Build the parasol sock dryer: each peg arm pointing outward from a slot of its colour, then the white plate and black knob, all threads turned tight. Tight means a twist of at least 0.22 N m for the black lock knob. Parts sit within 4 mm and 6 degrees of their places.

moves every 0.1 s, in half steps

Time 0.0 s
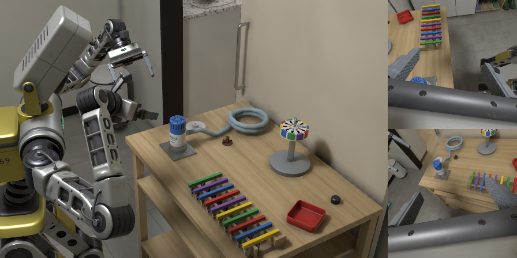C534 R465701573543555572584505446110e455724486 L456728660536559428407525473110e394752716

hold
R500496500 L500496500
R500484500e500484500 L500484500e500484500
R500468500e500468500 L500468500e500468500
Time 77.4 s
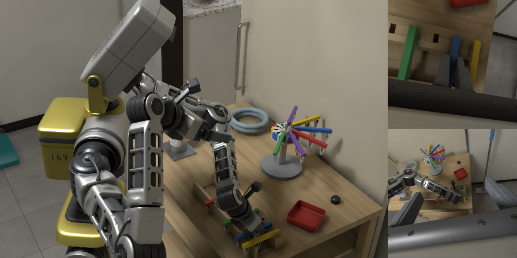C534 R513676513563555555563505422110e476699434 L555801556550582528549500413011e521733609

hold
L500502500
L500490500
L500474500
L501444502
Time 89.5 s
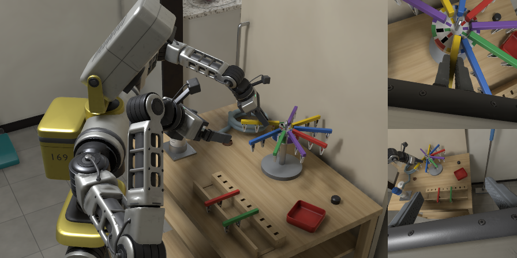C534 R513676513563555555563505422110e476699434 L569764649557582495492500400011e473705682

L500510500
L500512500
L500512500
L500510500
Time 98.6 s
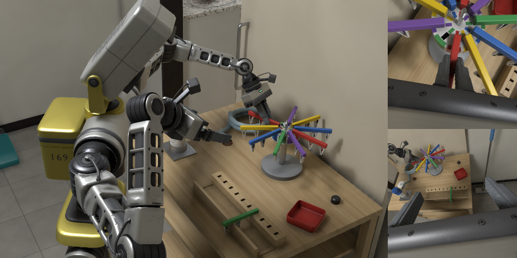C534 R513676513563555555563505422110e476699434 L573768658544582463435500424011e479706680

L500502500
hold
hold
L500500500500500500510
hold
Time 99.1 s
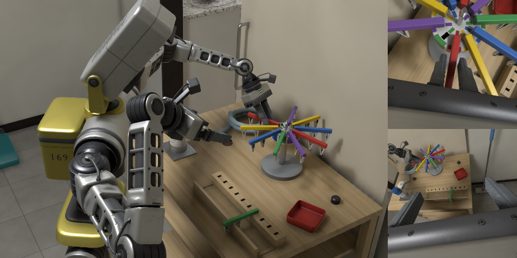C534 R513676513563555555563505422110e476699434 L573769658544582463435500424021e479706680

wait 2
L500498500
L500486500
L498468499500500500506
L498450493500504500500
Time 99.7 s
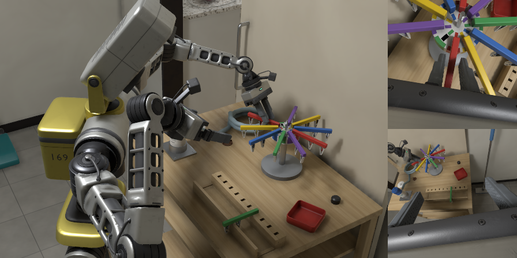C534 R513676513563555555563505422110e476699434 L572765658544582463435500424027e478705681

L496438482500510500500
L488450458500522500500
L479472430499536502500
L472490402501552502500
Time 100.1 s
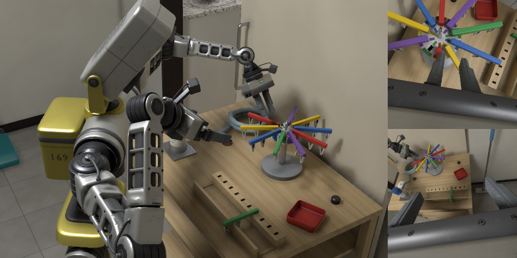C534 R513676513563555555563505422110e476699434 L570755650537582456423500436027e478704680

L468498386502562501500
L465508381502566501500
L462518383502568501500e557500471
L463530387502568501500e565502463
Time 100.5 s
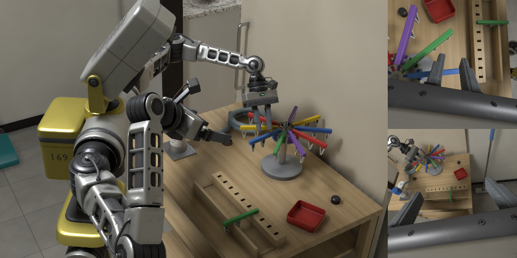C534 R513676513563555555563505422110e476699433 L563757624512583446402500479027e488704676

L464538391502568501500
L467550398502568501500
L468560403500566500500
L467568405500566500500
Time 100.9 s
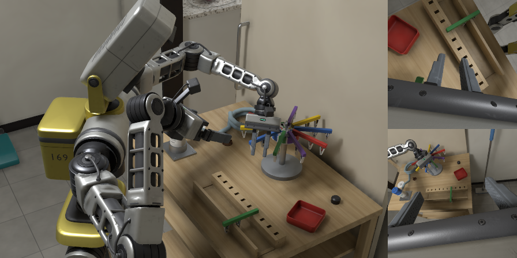C534 R513676513563555555563505422110e476699434 L556767601484584448405500530027e503708665

L468570407502566501500
L471570412502566499500e566530406
L472566416501562498500
L477556428501554498500
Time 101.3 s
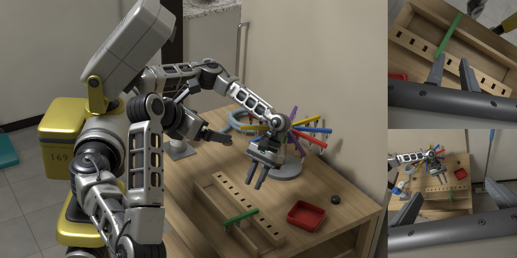C534 R513676513563555555563505422110e476699434 L549782581461584463431500572027e517715646

L482546444501544498500
L487530462501528498500
L492518477501516498500
L498508491
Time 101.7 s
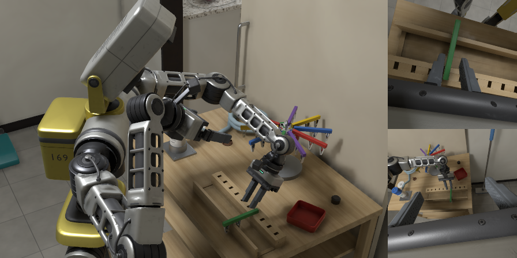C534 R513676513563555555563505422110e476699434 L546790572454585474450500587027e522720633

L501502498500502500500
hold
hold
L500512500
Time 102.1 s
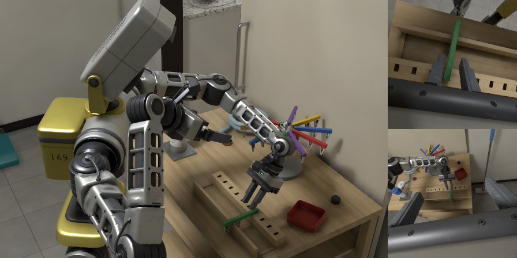C534 R513676513563555555563505422110e476699434 L546790572454585474451500587027e522720632

L500526500
L500540500
L502546501
L500540500
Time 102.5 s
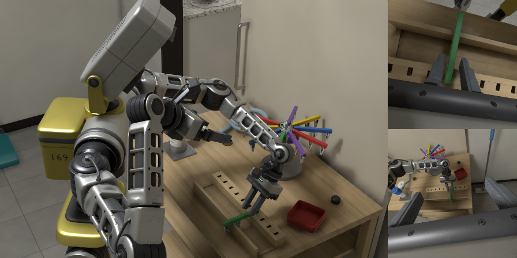C534 R513676513563555555563505422110e476699434 L547798572454585474451500587027e521724630

L500526500500500500473
L500512500
hold
hold
L500502500
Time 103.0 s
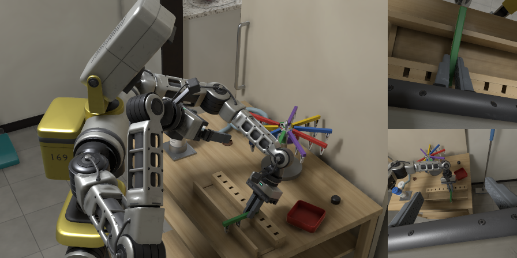C534 R513676513563555555563505422110e476699434 L547801572454585474451500587011e521726628

L500490500
L500474500
L502448501
L501434502500498500500
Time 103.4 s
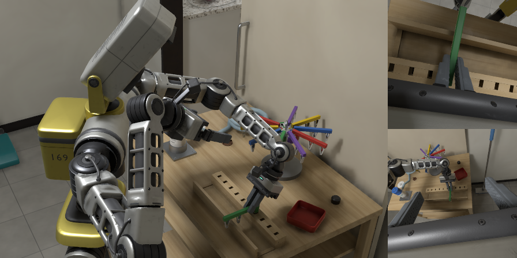C534 R513676513563555555563505422110e476699434 L547793572454585474451500587011e522723631

L505436512500484500500
L511446521500470500500
L520452534500454500500e481470563
L524456541499440502500e470470575
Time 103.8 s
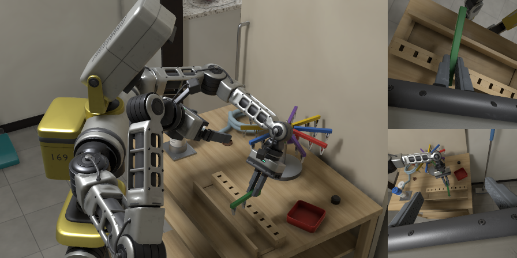C534 R513676513563555555563505422110e476699434 L550781578463585463429500570011e519716642

L527458546499434502500e461474579
L529458549500434500500e458474574
L531458549500434500500e453472570
L529458549500434500500e453474562
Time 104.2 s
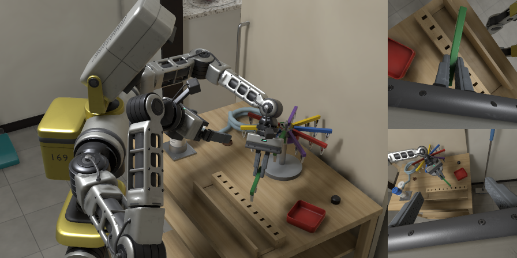C534 R513676513563555555563505422110e476699434 L556772588486585449404500527011e510710658

L530458551500434500500e450474557
L531458554500434500500e452474549
L530458553500434500500
L530458553500434500500
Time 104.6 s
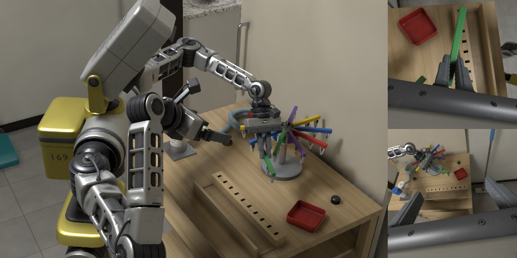C534 R513676513563555555563505422110e476699433 L562763600512585449403500477011e499704669

L529460555500434500500
L529460555499434502500
L529464555499434502500
L527468555500432500500
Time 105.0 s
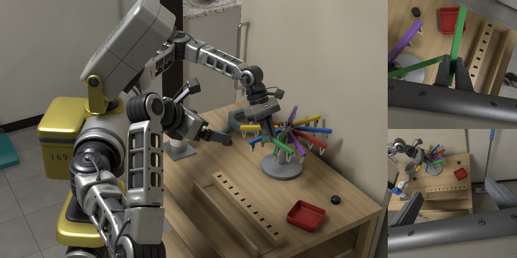C534 R513676513563555555563505422110e476699433 L568755612535585461425500433011e491701674

L525472554500432500500
L523476554500432500500
L524480552500434500500e496484501
L522482551500434500500
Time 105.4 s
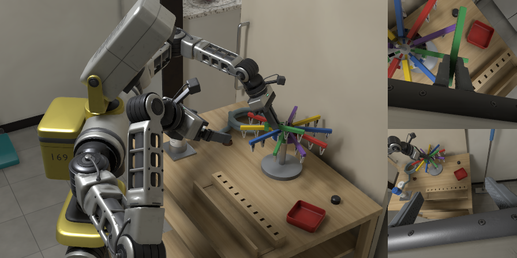C534 R513676513563555555563505422110e476699433 L573749624550585482467500406011e488698676

L520484551500432500500
L516488550500432500500
L516490548500432500500
L515490547500432500500
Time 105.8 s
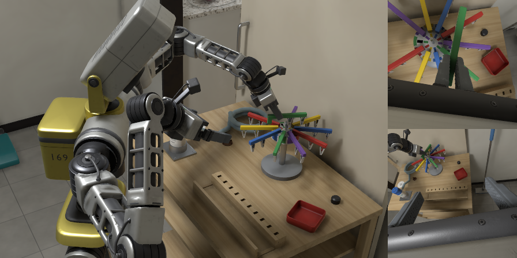C534 R513676513563555555563505422110e476699434 L577747635552585509517500401011e490697674

L513494547500434500500
L511496546500434500500
L511498544500432500500e534488474
L510498542500432500500e537484468
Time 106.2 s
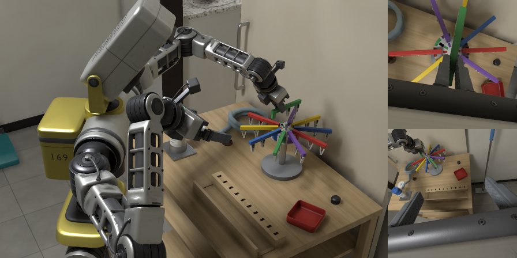C534 R513676513563555555563505422110e476699434 L579746645541585533563500422011e497695670

L508498541500434500500
L506500541500434500500
L506502541500434500500
L506502539500434500500
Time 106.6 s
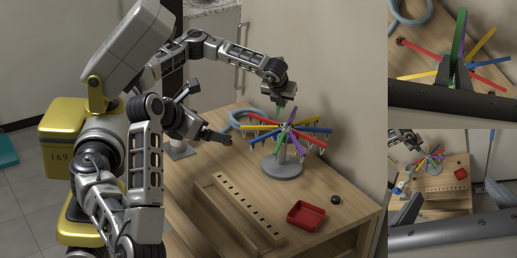C534 R513676513563555555563505422110e476699434 L581746654520585549593500462011e505694662

L507502537500434500500
L505506536500434500500
L504518534502438501500
L505530530502446501500
